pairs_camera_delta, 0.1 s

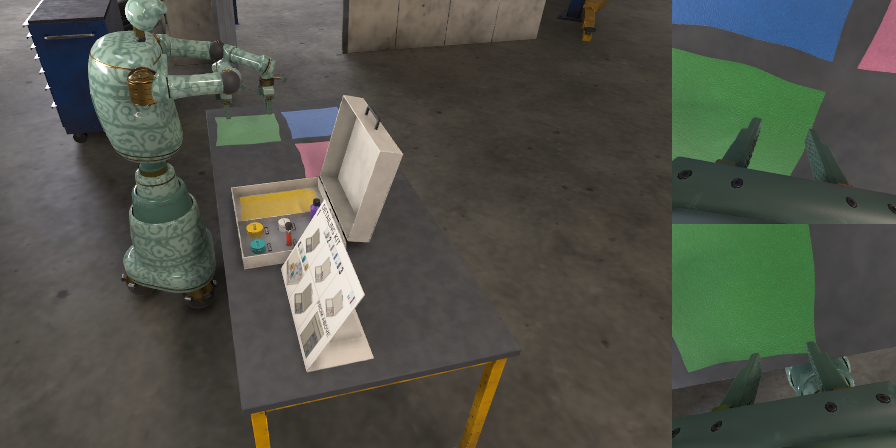R -500 -511 2322, -2 79 61, 26 60 -76, 54. L -316 -540 2359, -1 79 61, 25 59 -76, 54. Base. Camera 1160, 1 -79 -61

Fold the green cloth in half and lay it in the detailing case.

R: position x=+0 y=+0 z=+0 | L: position x=+0 y=+0 z=+0 | base forward=-1 left=+30 turn_left=+0.0
